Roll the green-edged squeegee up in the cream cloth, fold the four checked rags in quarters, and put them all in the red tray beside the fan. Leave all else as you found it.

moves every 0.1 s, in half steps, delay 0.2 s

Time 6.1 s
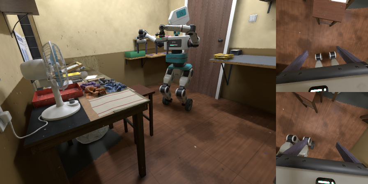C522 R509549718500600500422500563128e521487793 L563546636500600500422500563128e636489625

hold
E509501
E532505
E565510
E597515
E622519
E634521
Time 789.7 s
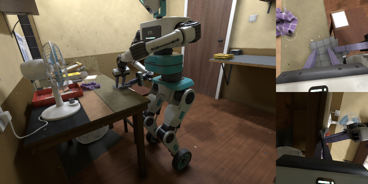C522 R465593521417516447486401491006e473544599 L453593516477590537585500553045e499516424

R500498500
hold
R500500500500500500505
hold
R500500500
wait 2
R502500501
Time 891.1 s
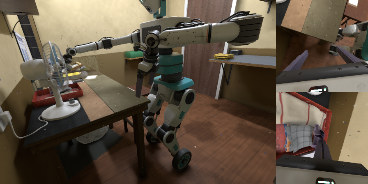C522 R329566489442573464438432461004e430507555 L503566417483594530553483583128e584499369

R572520547e518488601
R576532548
R559544535
R535536520
R512516507
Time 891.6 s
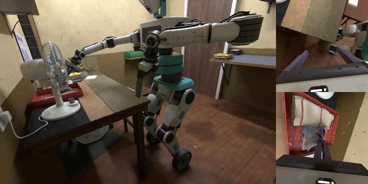C522 R343572498442573464438431461004e434506572 L503566417483594530553483583128e584499369

R502502501
hold
hold
hold
hold
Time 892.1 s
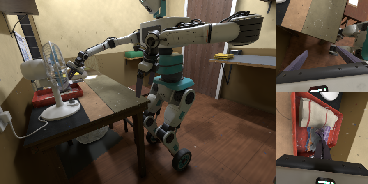C522 R346576500442573464438432461004e436507576 L503566417483594530553483583128e584499369

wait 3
R502506501499500502500
R501512503
R500518504497500503500
R499520502496500505500
R496518499498500506500
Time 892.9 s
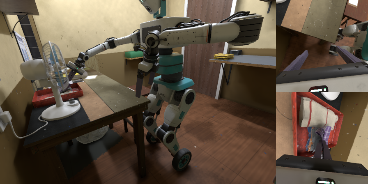C522 R346577500441572463439431462004e436508577 L503566417483594530553483583128e584499369

R494516493499500504500
R493514491
R492514493
R493512495
R501510498501500498500
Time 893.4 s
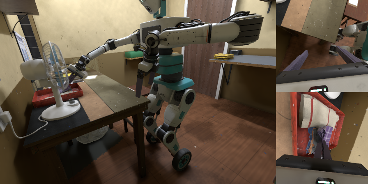C522 R345582499439569462441428463004e436511576 L503566417483594530553483583128e584499369

R508508507504500495500
R513506511505500493500
R511502511505500493500
R510502508
R506502502501500496500
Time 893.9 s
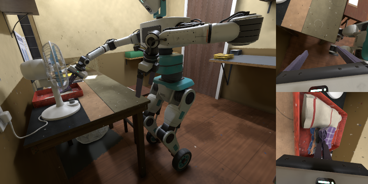C522 R346584500441572463439431461004e436511575 L503566417483594530553483583128e584499369

R502502501
R500500500
hold
hold
R500500500500500500511
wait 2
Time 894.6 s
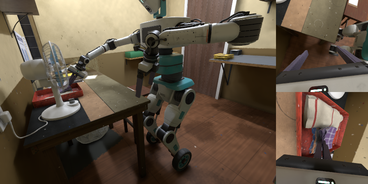C522 R347584500443574464438432461004e436510575 L503566417483594530553483583128e584499369

hold
hold
hold
hold
R502498501501500498500
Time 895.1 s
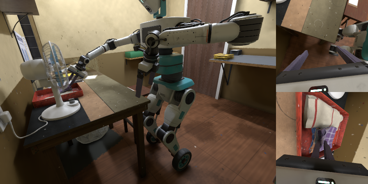C522 R347584501443574464438432461015e436510575 L503566417483594530553483583128e584499369

R506496502504500495500
R509494505505500493500
R514496508505500491500
R517496511505500491500
R519494512505500491500
R518492513505500491500
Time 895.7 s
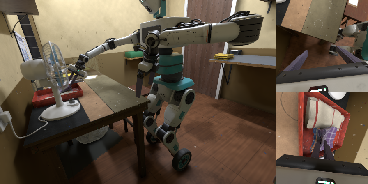C522 R349583502447578466434437459015e436509576 L503566417483594530553483583128e584499369

R518490513505500491500
R518488513505500491500
R521478512505500491500
R524466511505500491500
R526458510505500491500e502472511
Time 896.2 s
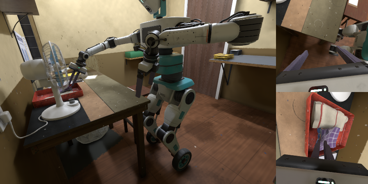C522 R355581505453583470430445456015e436506578 L503566417483594530553483583128e584499369

R529454509506500489500 Le498494499
R533454510507500488500
R537454510509500486500
R534458506509500488500
R525468503506500489500
